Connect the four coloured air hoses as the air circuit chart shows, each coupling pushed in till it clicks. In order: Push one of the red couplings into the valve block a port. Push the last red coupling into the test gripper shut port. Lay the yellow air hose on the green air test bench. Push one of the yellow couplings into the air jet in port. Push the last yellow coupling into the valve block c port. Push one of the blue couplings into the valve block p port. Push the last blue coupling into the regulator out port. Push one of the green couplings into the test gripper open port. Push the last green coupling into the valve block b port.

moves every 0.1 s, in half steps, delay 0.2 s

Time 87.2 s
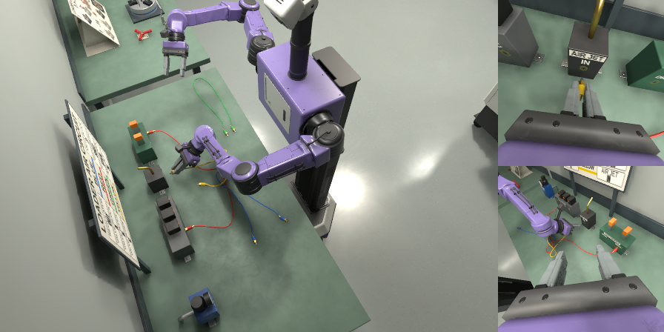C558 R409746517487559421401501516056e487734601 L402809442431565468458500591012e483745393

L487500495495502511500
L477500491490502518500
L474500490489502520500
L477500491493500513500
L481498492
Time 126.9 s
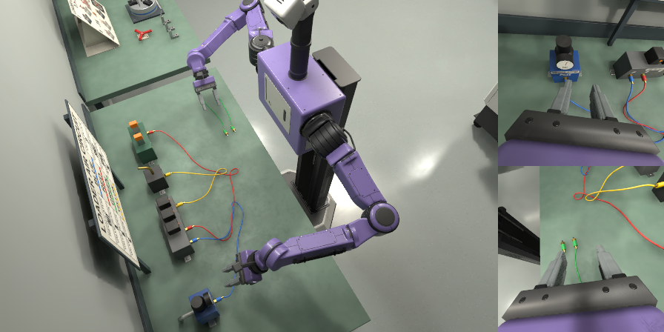C558 R443796514527569432408499462056e491733601 L463782324427568490485498599036e583747354

R510534492 L543412575502550509500
R505516495502496500500 L544412577502550509505
R502504498 L544412577502550509500
L544414577500550508504
L543416575500550508500
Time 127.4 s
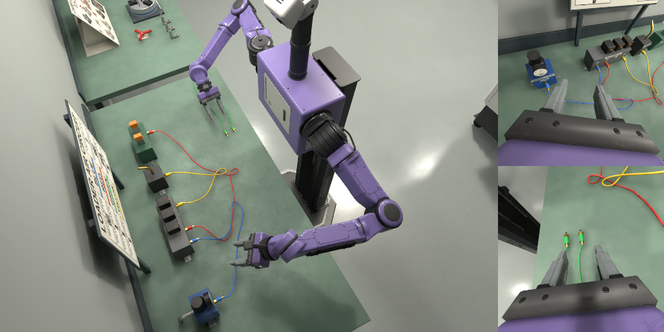C558 R448807511535571438413500451051e482733600 L471765338424563514517499598050e588753359

L540422568501546506500
L534434559501538504500
L525452543502528502500
L517472526502518502500
L508486512502508502505
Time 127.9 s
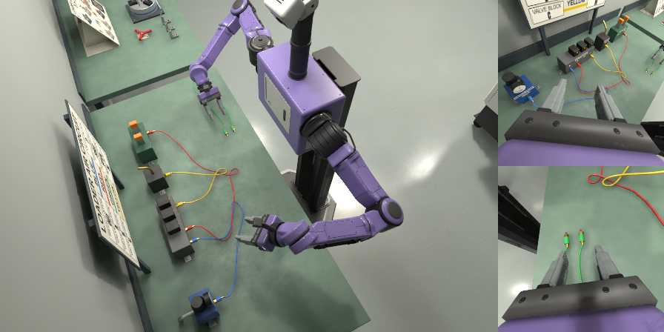C558 R448808511535571438413500451051e482733600 L479750352429560537546500589054e589753359

hold
L500498500500500500497
hold
hold
hold
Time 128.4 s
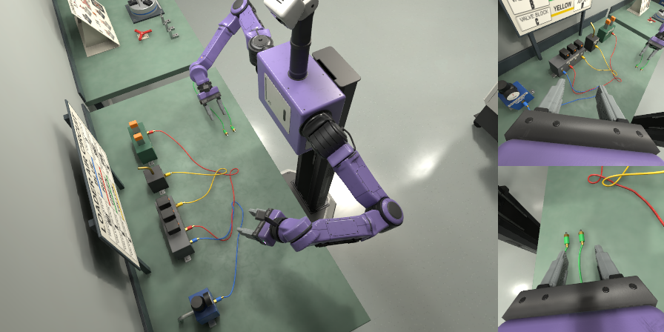C558 R448808511535571438413500451051e482733600 L481746355431559542553500585057e589752359

hold
R505504485500500500494
R513510470500502500483
R524518448
R528526437
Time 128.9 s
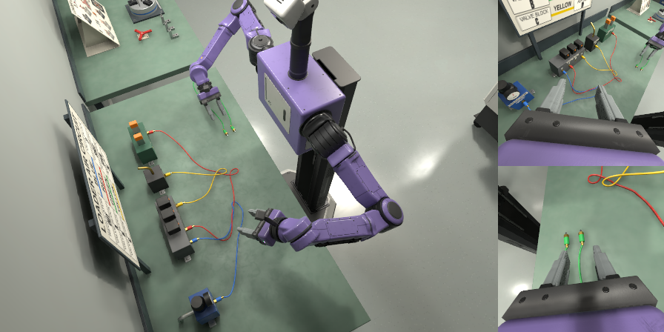C558 R448808511535571438413500451035e482733600 L481746355431559542553500585057e588752359

R528538437500502500500
R524548448
R516546467
R510538482
R506526493
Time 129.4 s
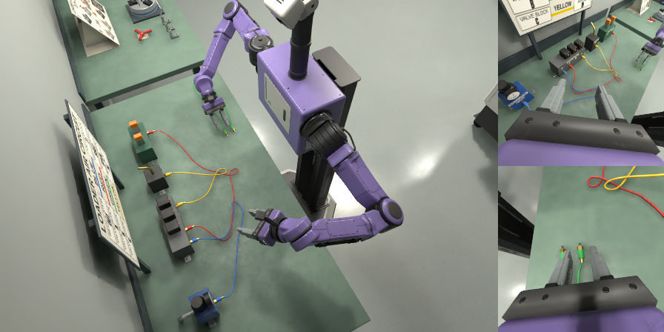C558 R453814500534571438413500451034e473734597 L481746355431559542553500585057e588752359

R503516497500500500484
R502510500
R502504500
hold
R502500502
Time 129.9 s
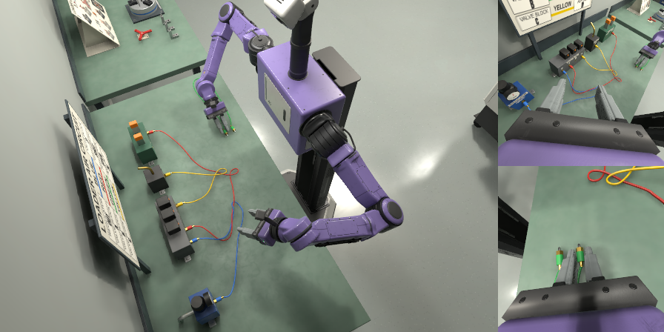C558 R454819498534571438412500452018e469735595 L481746355431559542553500585057e588752359

R502500502500500500481
hold
hold
hold
hold
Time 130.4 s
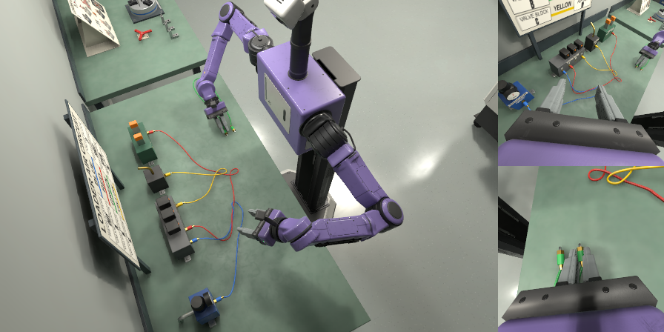C558 R454819498534571438412500452013e469735595 L481746355431559542553500585057e588752359

hold
R500476500
R498450500
R487416495
R472400490
R441404479500500500500 L502500500
R414422471
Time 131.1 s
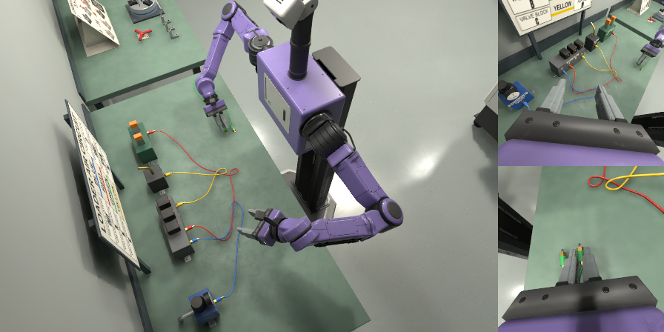C558 R454813498534571438412500452013e472734596 L481746355431559542553500585057e588752359

R399450465
R399472465500502500500
R412488470500512500500
R428496476500524502500
R441498481500536502500
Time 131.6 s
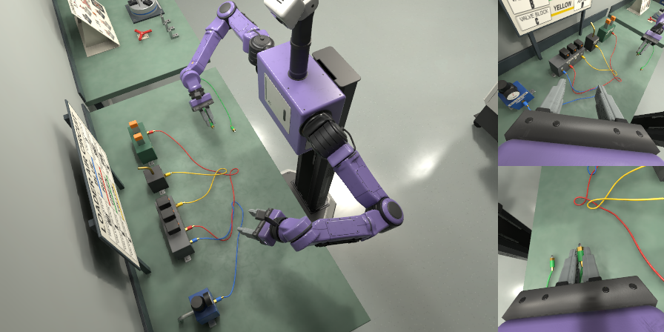C558 R439799493535571438412501452013e465733593 L481746355431559542553500585057e588752359

R447500482500546502500
R446500484500550502500
R446502484500552500500
R446502484500552500500
R446502484500550500500
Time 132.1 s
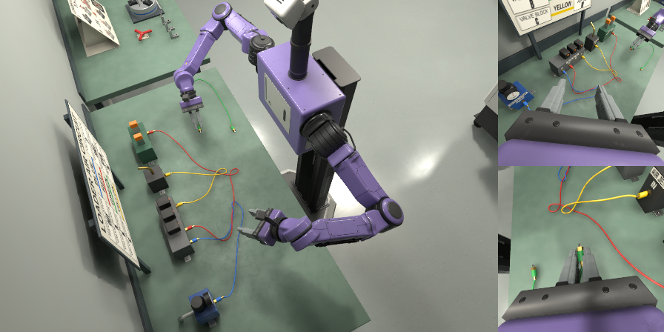C558 R427799489520571432404500472013e462733591 L481746355431559542553500585057e588752359

R446500486500550502500
R446500486500550502500
R447500488500552502500
R448502486500552502500
R448502486498552500500
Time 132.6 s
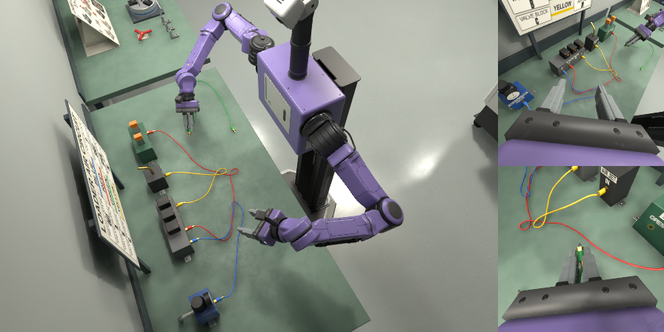C558 R416799486496571430400500506013e462733591 L481746355431559542553500585057e588752359

R448502486498550500500
R447504488498550500500
R447506490500550502500
R447508490500552502500e469504475
R449508491500552502500e463508471 Le498502500
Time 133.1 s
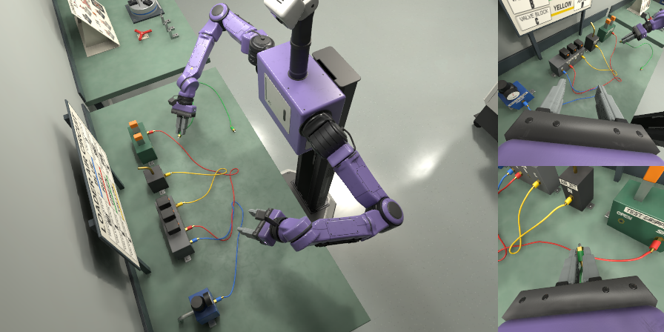C558 R406800483473571435408500539013e458732589 L481746355431559542553500585057e588752359

R449510491500552500500e461512465
R450514493500552500500
R450518493500552500500
R454520494500552502500
R457524492502552502500
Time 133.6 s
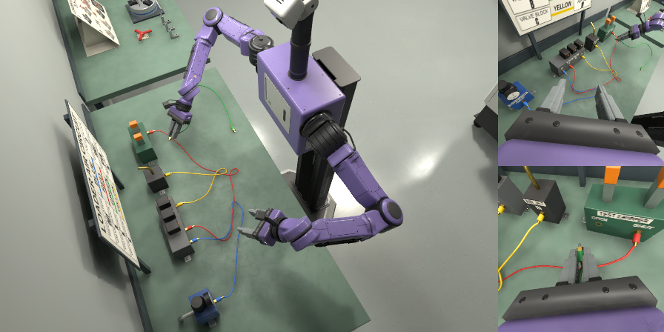C558 R396802481453571448426500567013e451733583 L481746355431559542553500585057e588752359

R461526493502550502500
R465530492500542500500
R467530493500532500500
R479524495
hold
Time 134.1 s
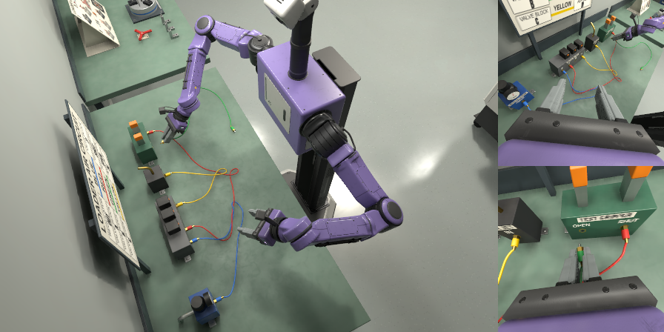C558 R388806480438571466451500587013e442736574 L481746355431559542553500585057e588752359

hold
hold
hold
hold
hold
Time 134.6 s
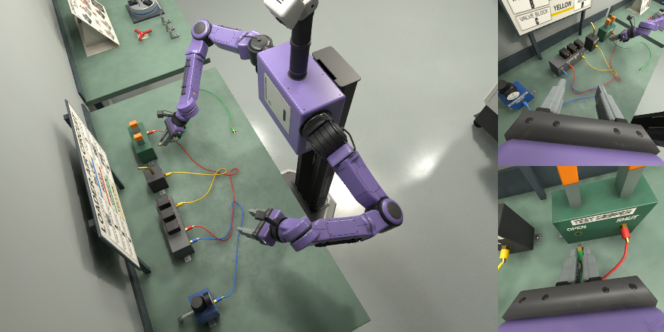C558 R385809479436571471459500591013e440737570 L481746355431559542553500585057e588752359

hold
hold
hold
R489500495500502500500
R479502491
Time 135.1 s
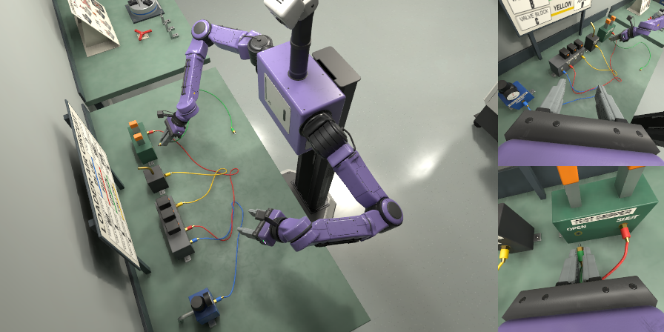C558 R385809479436571471459500591013e440737570 L481746355431559542553500585057e588752359

R474502488
R476502489500502500500
R479500491
R481498492
R481498492
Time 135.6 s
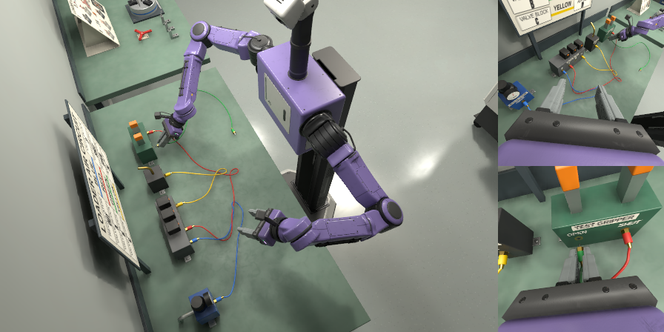C558 R382810478435571471459500591013e438737568 L481746355431559542553500585057e588752359

R479498491
R479500491
R477500491
R474500490
R472500490
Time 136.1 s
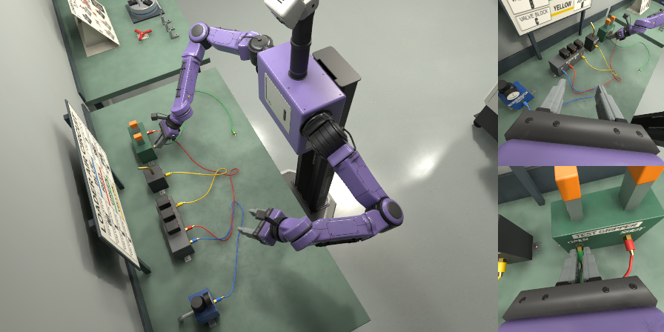C558 R379809476436571472460500592013e437737565 L481746356431559542553500585057e588752359

R475500490
R481500494499500504500
R488500497
R496500499
R502500502
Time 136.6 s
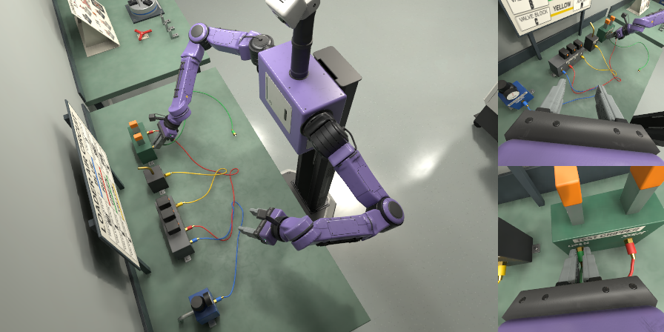C558 R378810476437572472460500592013e436737564 L482746356431559542553501585057e588752359

R505500503
R505500503
hold
hold
hold
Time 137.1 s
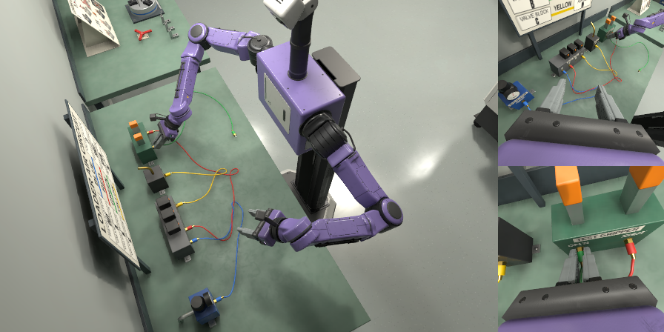C558 R378810476435571472460500592013e437737565 L481746355431559542553500585057e588752359

hold
hold
hold
hold
hold
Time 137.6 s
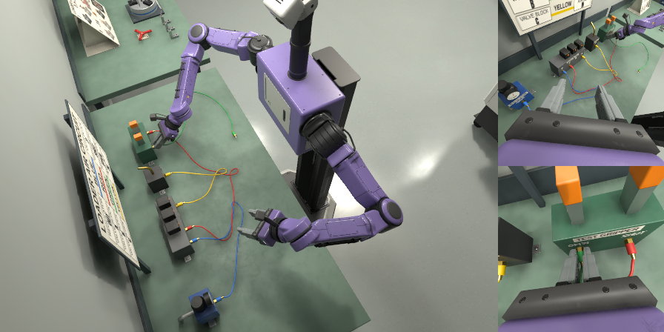C558 R378810476435570472460500592013e437737565 L481746355431559542553500585057e588752359

hold
hold
hold
hold
hold
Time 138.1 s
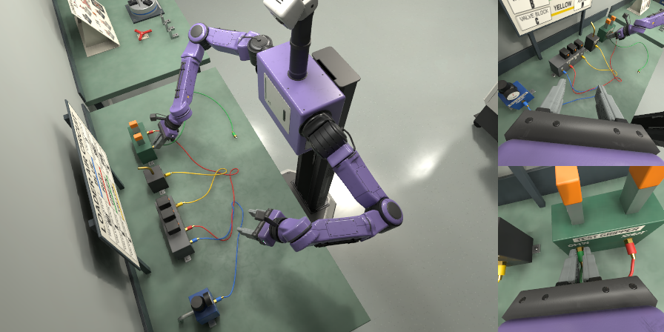C558 R378810476435570471460500591013e437737565 L481746355431559542553500585057e588752359

R502500502
R498500500500500498515
R496500499500500500514
R496498499500500500500
hold
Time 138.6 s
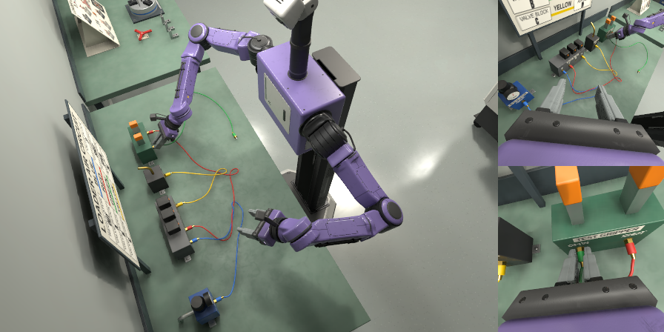C558 R378810476435570472460500592028e437737565 L481746355431559542553500585057e588752359

R500496500
R509480504
R519462508
R530444515
R537438518500498500500
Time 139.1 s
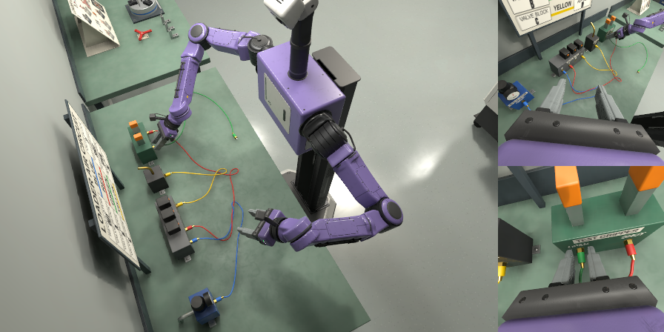C558 R377809476435571472460500592027e437737565 L481746355431559542553500585057e588752359

R541444517500486500500
R542458515500470500505
R542470513500456500500
R542478513500450500500
R546482514500448500500
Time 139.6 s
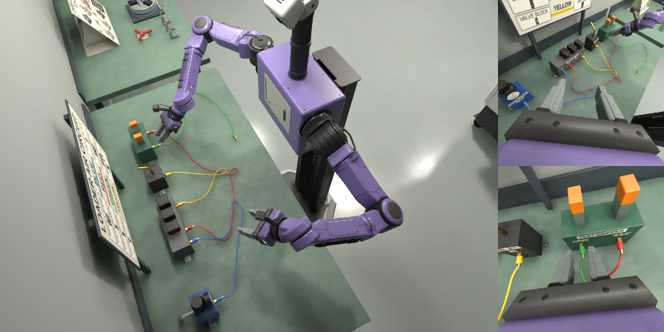C558 R384799479437570468455500589032e441733573 L481746355431559542553500585057e588752359

R546486514500448500500
R548490515500446500500
R548492515500446500500
R549494517498446500500
R549496517498446500504
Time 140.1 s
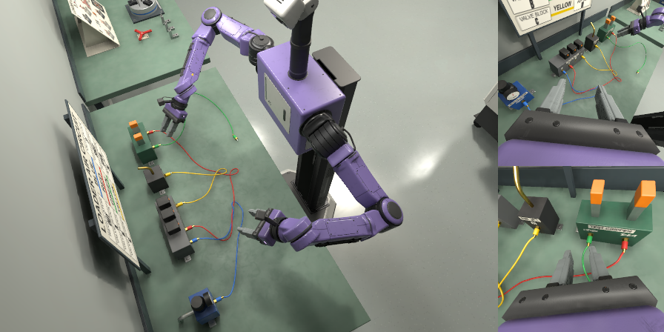C558 R393795482451571449428499569032e451732583 L481746355431559542553500585057e588752359

R549500519498446498500
R549500519500446498500
R549502519500446500500
R551502520500446500500
R551502520498446500500
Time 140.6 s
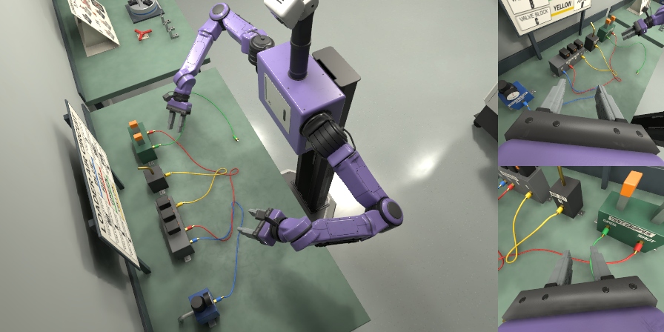C558 R402795485472571435408500539036e459732590 L481746355431559542553500585057e588752359

R553502522498446500500
R553502522498446498500
R553502522500446498505
R552502524500446498500
R550504525500446500500
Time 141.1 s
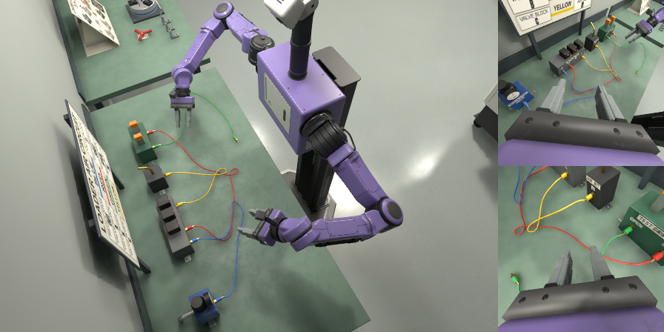C558 R412795489496571429400499505036e463733592 L481746355431559542553500585057e588752359

R552504526500446500500
R552504526500448500500
R555504529500456498500
R560504534500468498503
R578506544
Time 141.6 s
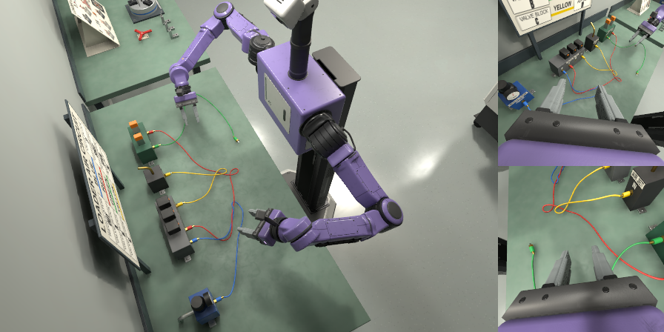C558 R422795494521571432405499470041e463733592 L481746355431559542553500585057e588752359

R597508554502492500506e593506543
R615510562
R625516567502498500503
R622530560500500498500
R611546545
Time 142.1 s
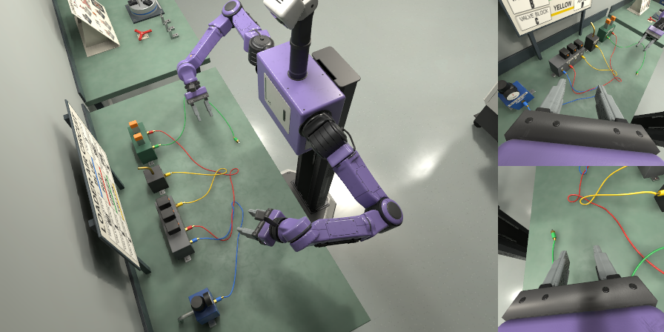C558 R437797502530571436410499457047e475734597 L481746355431559542553500585057e588752359

R581556522500500498500
R552558505
R523542497
R509524496500500500505
R502508498500500500500
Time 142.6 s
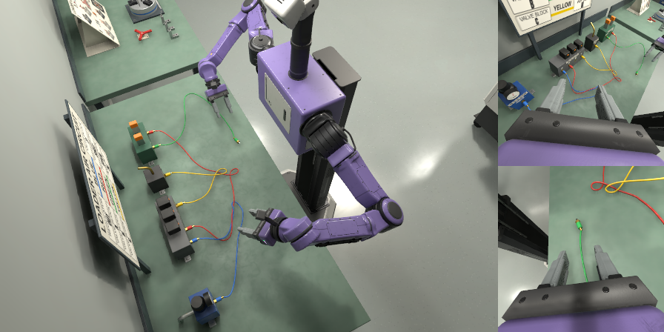C558 R457805510530571436410499457050e494733601 L481746355431559542553500585057e588752359

hold
R502500500500500500497
hold
hold
hold
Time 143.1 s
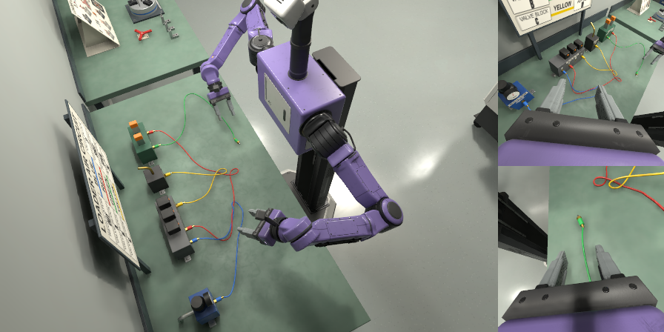C558 R458808510530571436410499457051e493733601 L481746355431559542553500585057e588752359

hold
hold
hold
hold
hold
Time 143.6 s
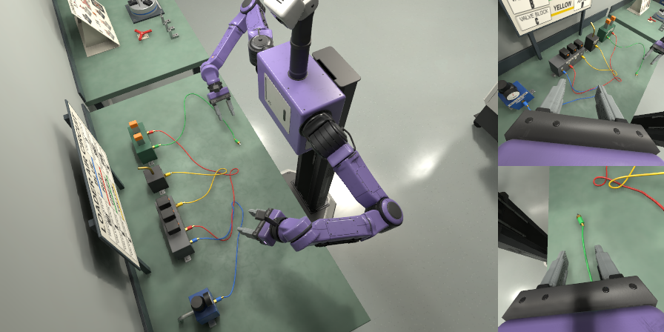C558 R458808510530571436410500457052e493733601 L481746355431559542553500585057e588752359

hold
hold
hold
hold
hold
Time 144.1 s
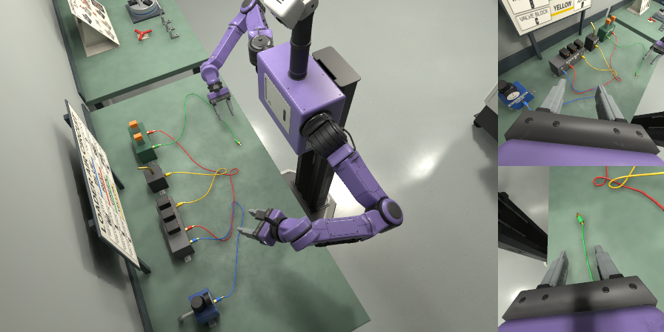C558 R458808510530571436410500457052e493733601 L481746355431559542553500585057e588752359

hold
hold
R501500496500498500503
R506502483500494500500
R514504464500488500491
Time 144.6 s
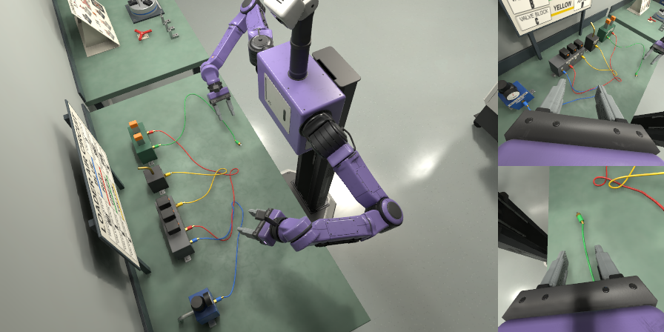C558 R458808510530571436410500457052e493733601 L481746355431559542553500585057e588752359

R523506442500480500500
R529508425500474498488
R534508413502472498500
R535510407502470500485
R537512406500470500500
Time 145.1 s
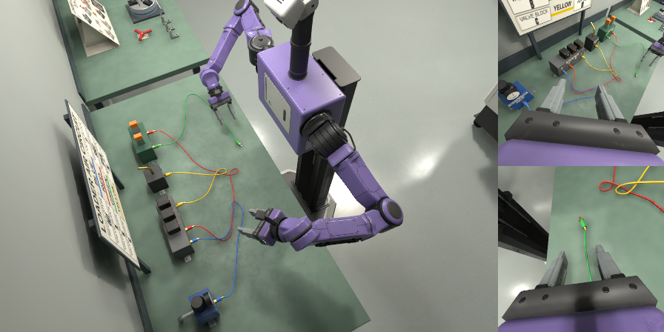C558 R461809503536570439414500449053e483734600 L481746355431559542553500585057e588752359

R539516408500470500500
R534528420498474500500
R531540435500482500500e403510427
R522544458500490500500e436516445
R515538477
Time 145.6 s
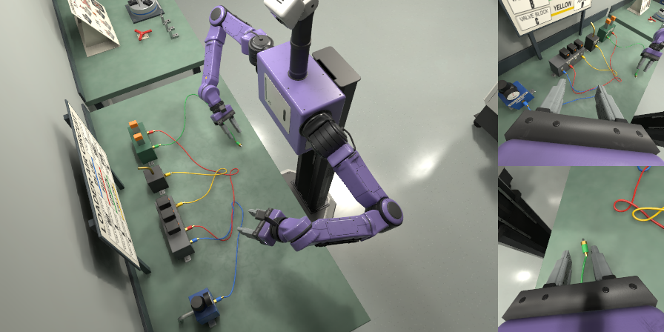C558 R468811485548571448426501433038e456734587 L481746355431559542553500585057e588752359

R506528491
R502518498
hold
R500504500
hold
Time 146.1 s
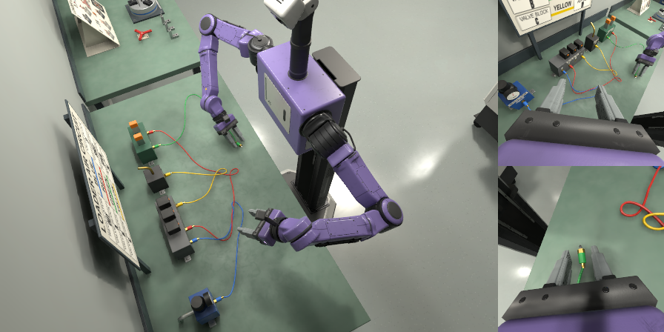C558 R471818480550571450429501429038e447737579 L481746355431559542553500585057e588752359

hold
hold
hold
R501500496498500502488
R501500494498500502480
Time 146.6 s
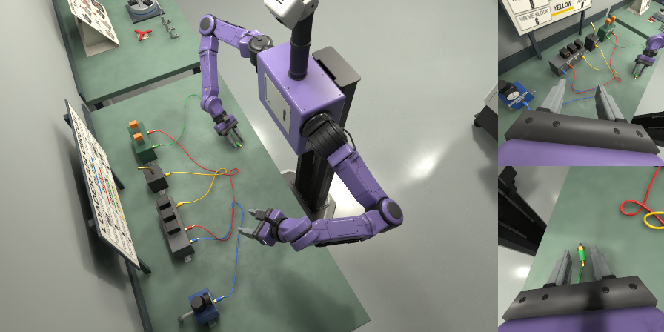C558 R471819480550571450429501429038e447737579 L481746355431559542553500585057e588752359

R501500494
hold
hold
hold
R500500500500500500481
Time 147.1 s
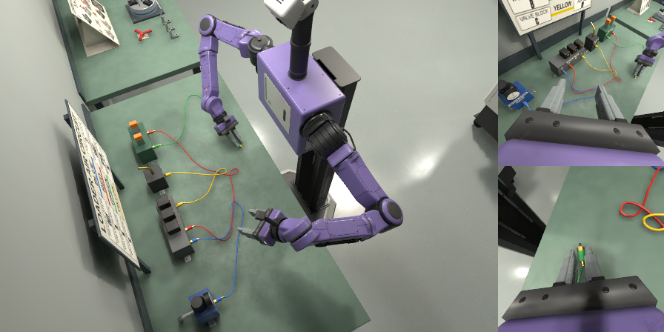C558 R471819479550571450429500429018e447737579 L481746355431559542553500585057e588752359

hold
hold
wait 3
R500474500
R499446496
R493412484
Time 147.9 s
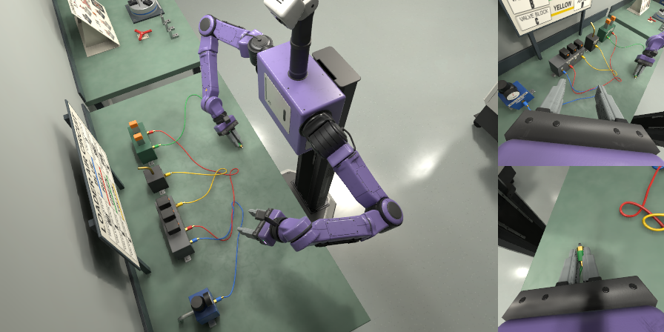C558 R471819479550571450429500429012e447737579 L481746355431559542553500585057e588752359

R487396464
R474402433
R465424400
R454454375
R450478364
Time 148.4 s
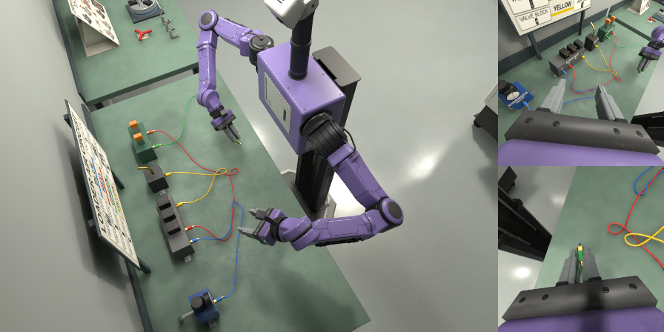C558 R469803473550571450429500429012e447733580 L481746356431559542553500585057e588752359

R454492373
R459498389498504500500
R465500408498518502500
R468500423498534502500
R470502434498546502500
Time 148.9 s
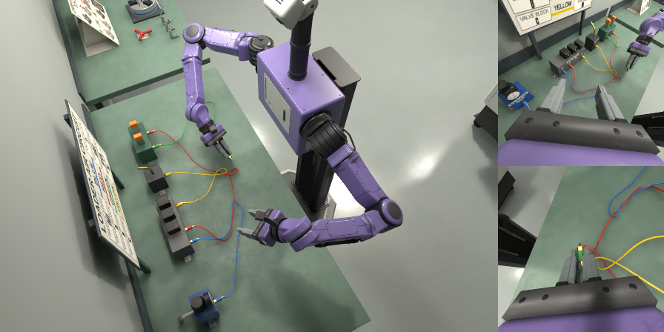C558 R460799449550571450429501429012e433731558 L481746355431559542553500585057e588752359

R469502438498552500500
R470502440498554500500
R468502440500556500500
R470502440500556502500e488456442
R470500440500554502500
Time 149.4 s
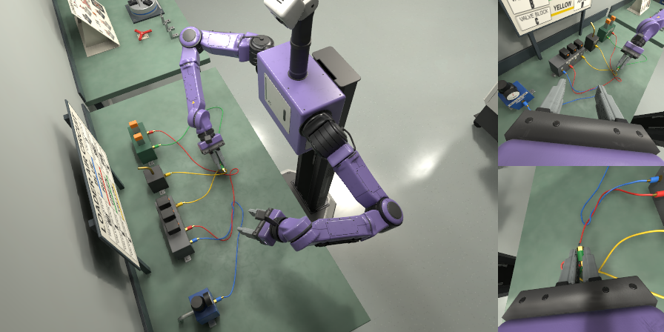C558 R454799436533571437412500453012e429730549 L481746355431559542553500585057e588752359

R472500443498554500500
R469500444498554500500
R469500444498554500500
R467498444498556502500
R465498443498556502500
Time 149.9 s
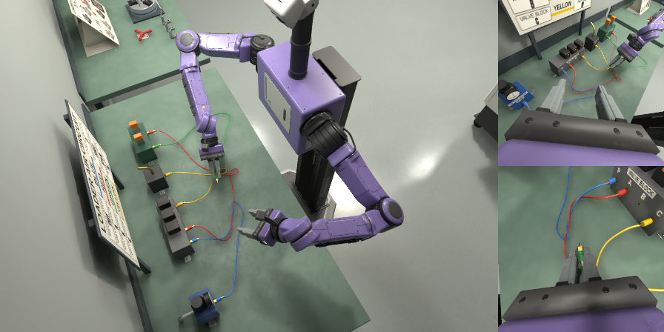C558 R449799425509571430401500487012e427726539 L481746355431559542553500585057e589752359

R467498444498556502500
R467500446498556500500
R469502446498554500500
R469502448500554500500
R469504448500554502500
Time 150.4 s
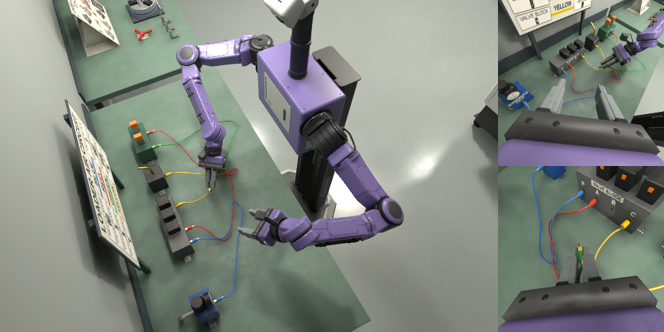C558 R443799414484571431403500523012e427735529 L481746355431559542553500585057e589752359

R468506450500556502500
R468508452500556502500
R467510454500554500500
R464512457500554500500
R464518461500554500500
